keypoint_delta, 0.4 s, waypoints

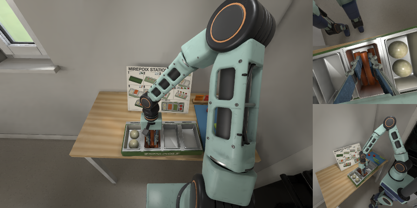R -22 653 327, 0 99 -16, -100 0 -1, 20. Base. Camera 1579, 0 74 67, 100 0 0

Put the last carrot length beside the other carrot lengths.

R500500500515500500485500500 B500500500
